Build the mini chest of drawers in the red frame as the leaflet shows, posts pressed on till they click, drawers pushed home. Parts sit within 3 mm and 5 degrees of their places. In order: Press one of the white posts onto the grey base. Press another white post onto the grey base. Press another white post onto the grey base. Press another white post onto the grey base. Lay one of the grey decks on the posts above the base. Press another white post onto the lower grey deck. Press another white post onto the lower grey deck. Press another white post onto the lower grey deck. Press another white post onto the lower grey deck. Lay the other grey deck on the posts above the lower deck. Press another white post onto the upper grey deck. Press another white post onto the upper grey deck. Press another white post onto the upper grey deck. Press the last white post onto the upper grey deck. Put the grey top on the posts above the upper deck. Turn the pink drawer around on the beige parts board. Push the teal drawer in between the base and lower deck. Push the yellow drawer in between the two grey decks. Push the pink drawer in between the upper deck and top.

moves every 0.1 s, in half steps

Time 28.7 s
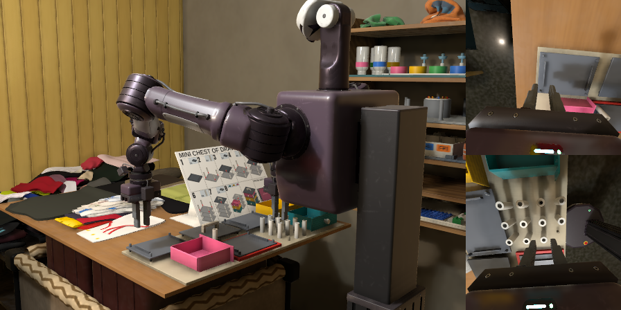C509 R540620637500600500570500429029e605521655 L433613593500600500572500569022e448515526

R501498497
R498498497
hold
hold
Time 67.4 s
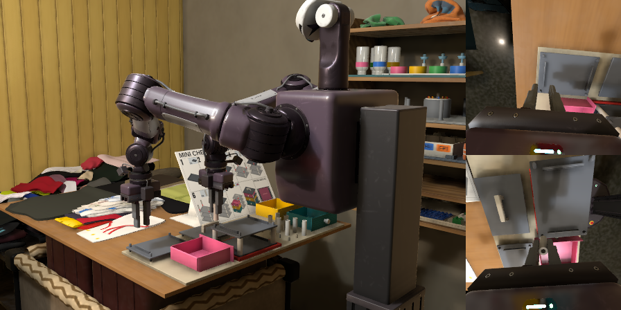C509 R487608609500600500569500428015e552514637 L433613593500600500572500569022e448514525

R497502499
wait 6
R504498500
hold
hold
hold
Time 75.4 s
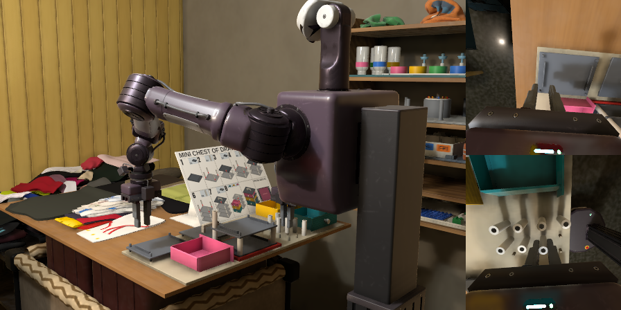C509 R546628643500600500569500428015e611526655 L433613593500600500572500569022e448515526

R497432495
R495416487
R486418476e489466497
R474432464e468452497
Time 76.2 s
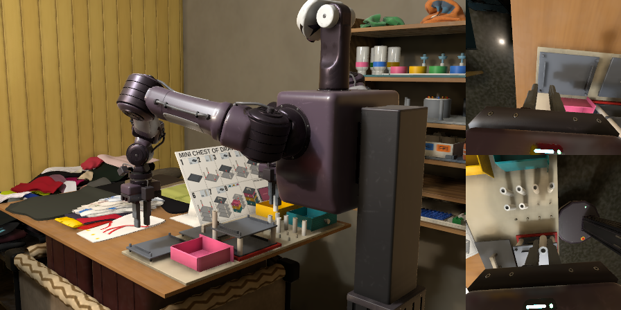C509 R533606626501600500569500428015e599513653 L433613593500600500572500569022e449515526

R444498424e410492492
R443498422e409494486
R442498420e406484474
R442498420e407474464
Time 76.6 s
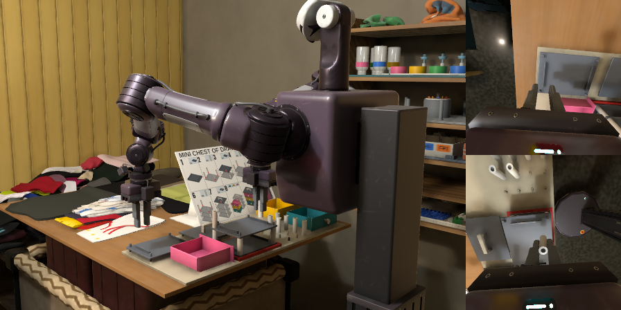C509 R520606609501600500569500428015e578510649 L433613593500600500572500569022e449515526

R443498422e413484462
R445498425e420500461
R457504437e433508465
R467510452
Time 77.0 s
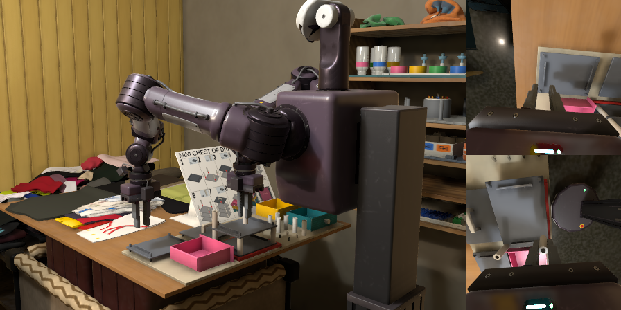C509 R508607594501600500569499428015e560508640 L433613593500600500572500569022e448515526

R478508466
R487504478
R493504488
R499502494
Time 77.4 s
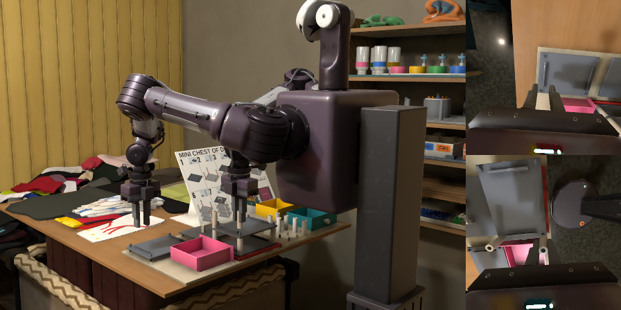C509 R505608590501600500569500428015e554510637 L433613593500600500572500569022e448514526

R501500497
hold
R503500501
hold
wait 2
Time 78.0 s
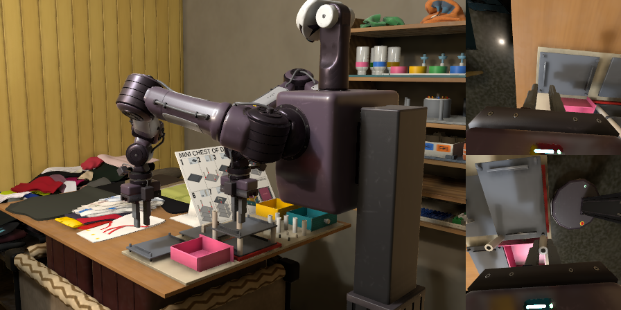C509 R505609590500600500569500428015e554510636 L433613593500600500572500569022e448515526

R505498501
hold
hold
hold
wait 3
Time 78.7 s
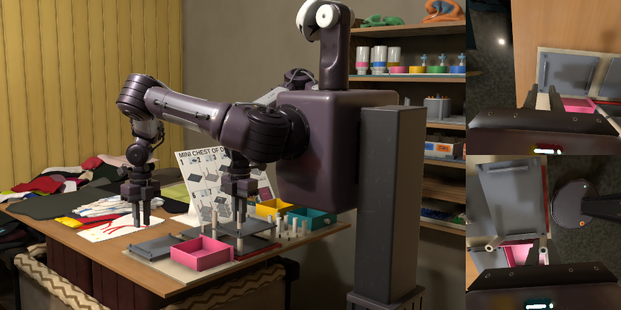C509 R505608590500600500569500428015e554510637 L433613593500600500572500569022e448515526

R505506501
R505512501
R503512501
R503512501
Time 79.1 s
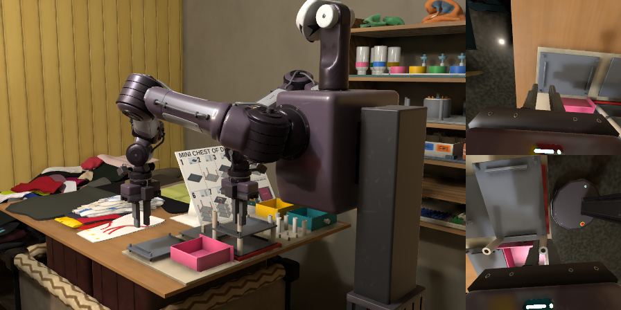C509 R505611590500600500569500428015e554511637 L433613593500600500572500569022e448515526

R504514500
R504516500
R503516501
R503516501
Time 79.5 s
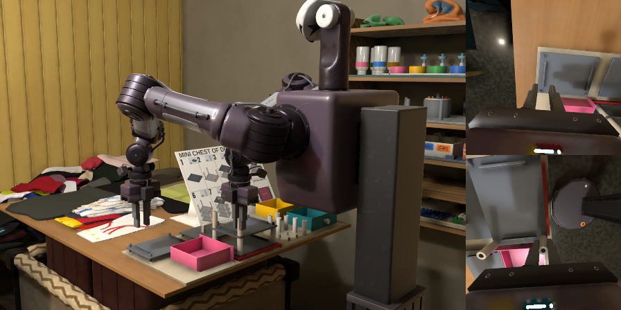C509 R505614590501600500569499428015e553513637 L433613593500600500572500569022e448514526

R504516500
R504520500
hold
hold
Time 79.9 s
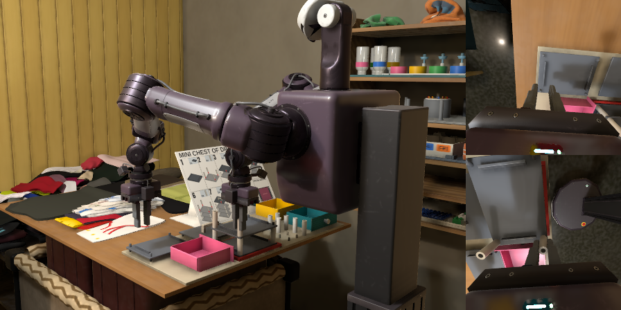C509 R505614590500600500569500428015e552514637 L433613593500600500572500569022e449515526

R503510501
R504502500500500500514
R504500500
hold
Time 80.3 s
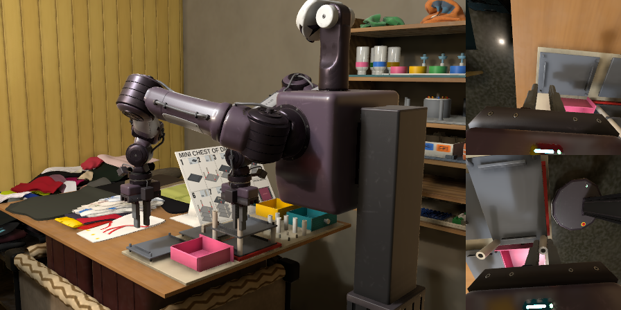C509 R505614590500600500569500428015e553514637 L433613593500600500572500569022e449515526

hold
hold
hold
R505496501
R518492515e518490511
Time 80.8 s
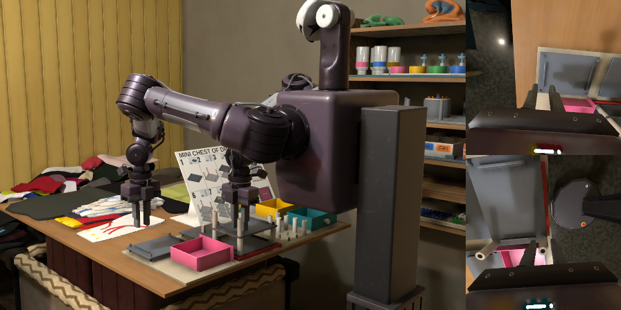C509 R506614590500600500569500428029e553514637 L433613593500600500572500569022e448514525

R532490532e536486523
R544490553e555490535
R550492570e574490545
R550496582e579494540
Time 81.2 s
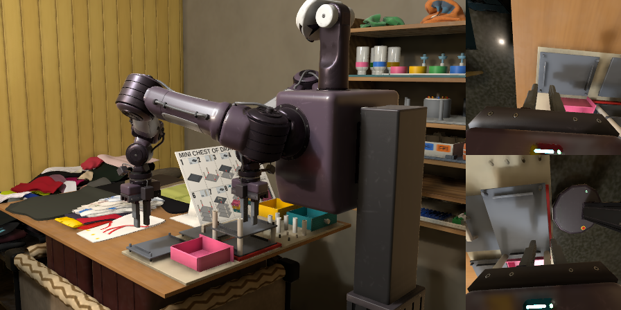C509 R514612601500600500569500428029e565511644 L433613593500600500572500569022e448514526

R547500586e581498536
R546500584500500500500e579500528
R546500584e578500522
R546500584e575502517
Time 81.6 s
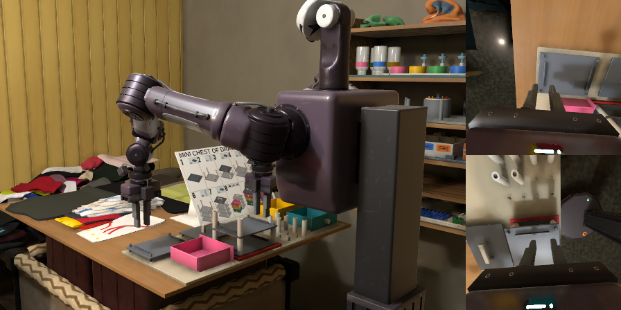C509 R525613620500600500569500428029e584510651 L433613593500600500572500569022e448514526

R545500585e573508513
R545500585e567508508
R544502583e560508504
R542510580e553514504
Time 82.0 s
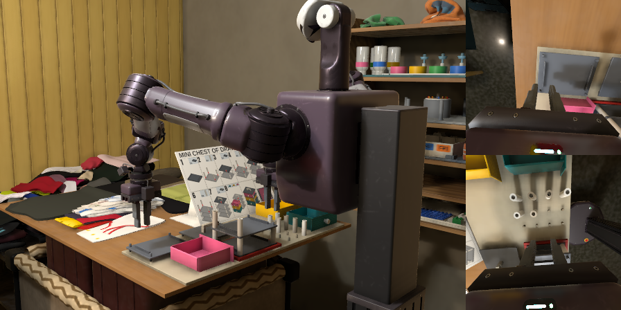C509 R534613640500600499569500428029e600512653 L433613593500600500572500569022e448515525

R539520572e545530506
R526530545e520534507
R513536518e499522505
R502522503
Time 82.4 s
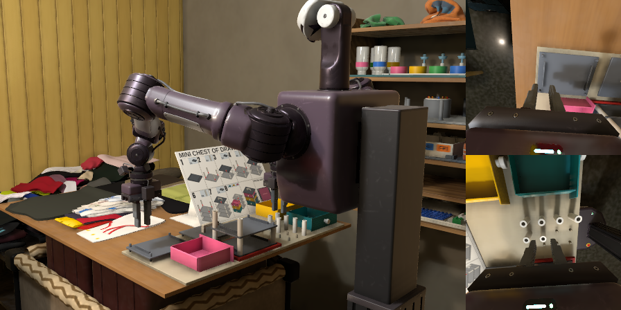C509 R541620651500600499569500428029e607518654 L433613594500600500572500569022e448515526

R498506497
hold
hold
hold
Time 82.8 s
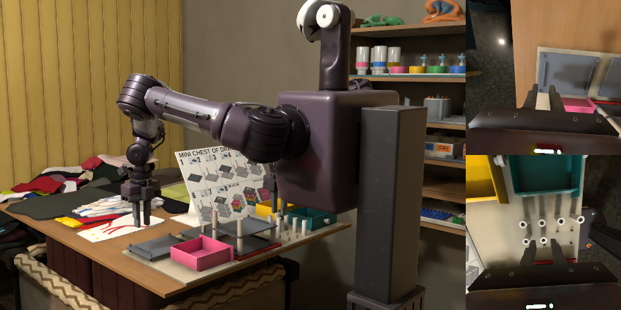C509 R540621651500600500569500428029e607518654 L433613593500600500572500569022e448515525

hold
hold
R498498497
hold
hold
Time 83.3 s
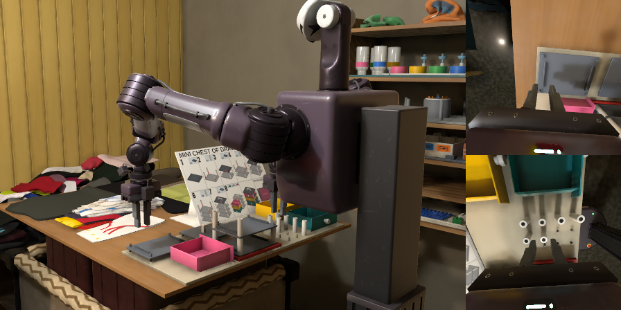C509 R540620651500600500569500428029e606518654 L433613593500600500572500569022e448515526

hold
R501520497e491520505
R500542496e486538508
R501550497
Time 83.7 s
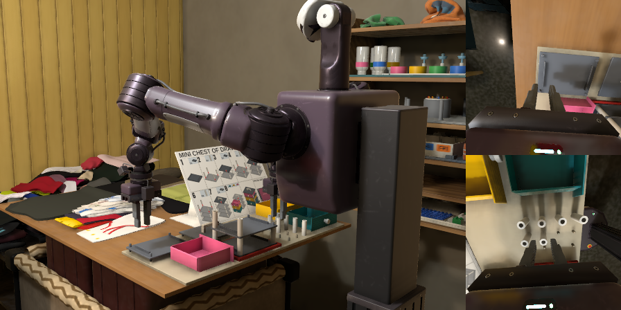C509 R540625650500600500569500428029e605522655 L433613593500600500572500569022e448514526

R501544497
R501524497
Re501512502
hold
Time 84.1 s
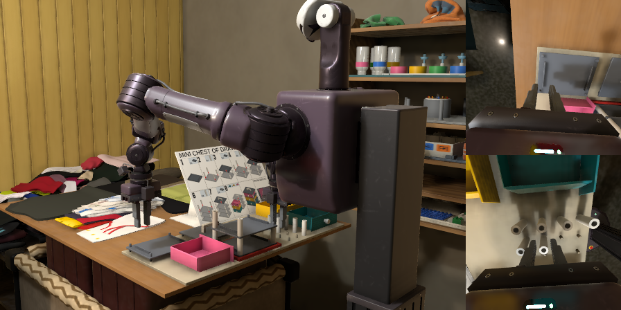C509 R540632650500600500569500428029e604526655 L433613593500600500572500569022e448514526

R502498499500500500471
hold
hold
hold
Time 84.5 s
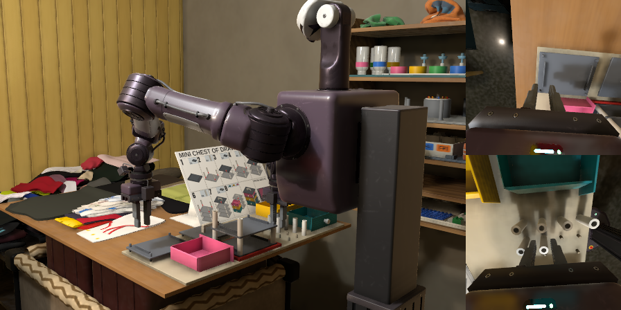C509 R540632650500600500569500428029e605526655 L433613593500600500572500569022e448514526

hold
R502498496
hold
hold
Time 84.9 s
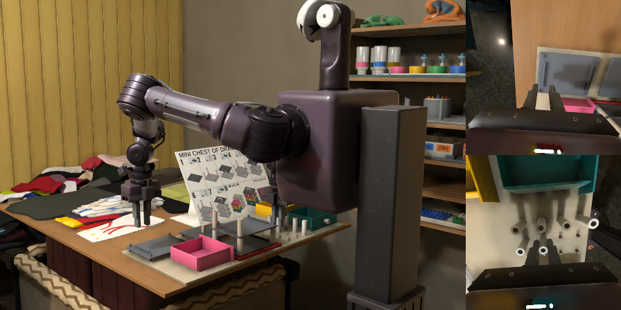C509 R540631650500600500570500428015e605526655 L433613593500600500572500569022e448514526

R500496500
R499478498
R501456497
R500432496
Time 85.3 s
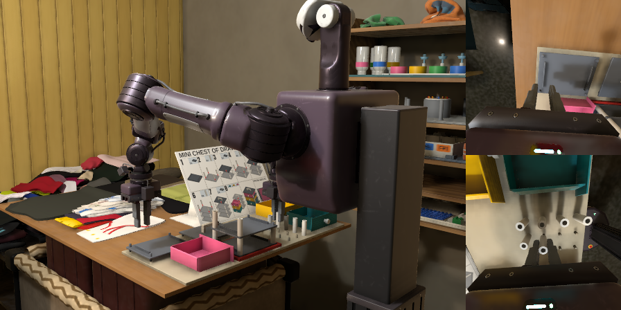C509 R540625650500600500569500428015e606524655 L433613594500600500572500569022e448514526

R499418494
R487418489e494462494
R471428482
R454452473
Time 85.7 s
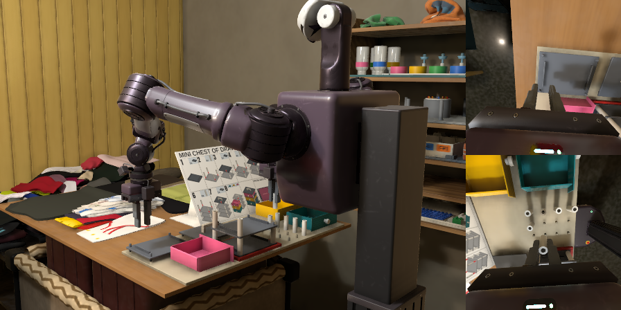C509 R535608648500600500569500428015e606517654 L433613593500600500572500569022e449515526

R443476466e435468496
R436488461e423468491
R431494461e421484491
R441504462
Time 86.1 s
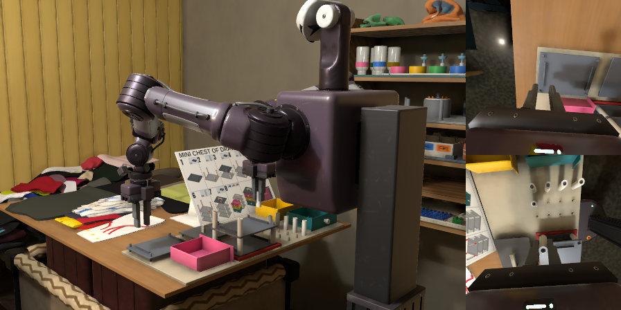C509 R520606640500600500569500428015e591511652 L433613593500600500572500569022e448515526

R454510469
R467508480
R480504486
R491502492
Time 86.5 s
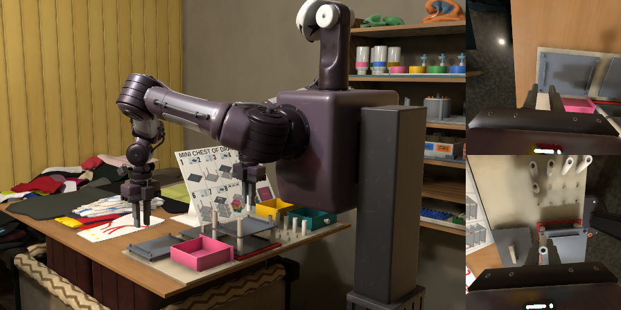C509 R514608636500600500570500428015e582513651 L433613593500600500572500569022e448514525

R495502496
R499502498
hold
hold
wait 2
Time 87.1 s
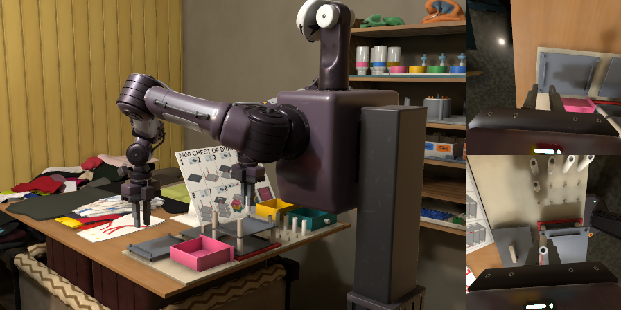C509 R513609636500600500569500428015e581513651 L433613593500600500572500569022e448514525

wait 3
R503504501
R503512501
R503512501
R502510499
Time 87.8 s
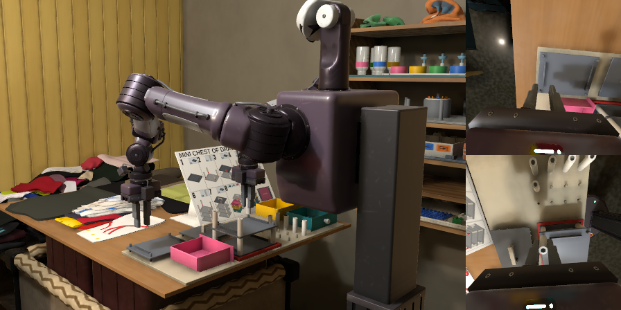C509 R513611636500600500569500428015e580514651 L433613593500600500572500569022e448514525

R502512499
R502516499
R502518499
R502516499
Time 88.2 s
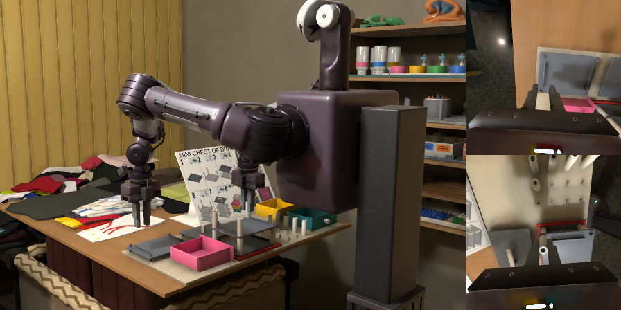C509 R513614636500600500569500428015e580516651 L433613593500600500572500569022e448514525

R503516498
R503520498
R502520499
hold
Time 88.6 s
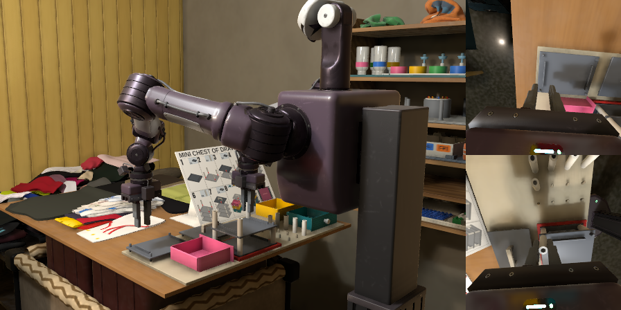C509 R513614636500600500569500428015e579516651 L433613593500600500572500569022e449515526

hold
R502510499
R503500498500500500514
hold
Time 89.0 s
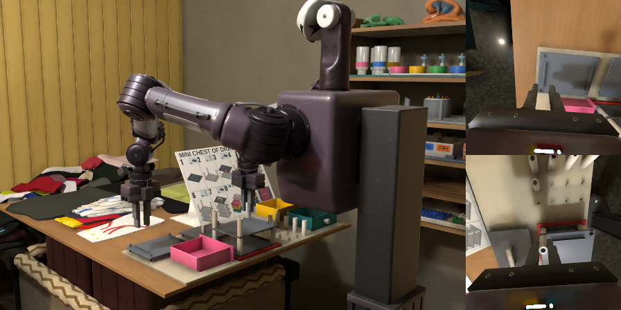C509 R513614636500600500569500428015e580516651 L433614593500600500572500569022e449515526

R502500499
hold
hold
R502498499
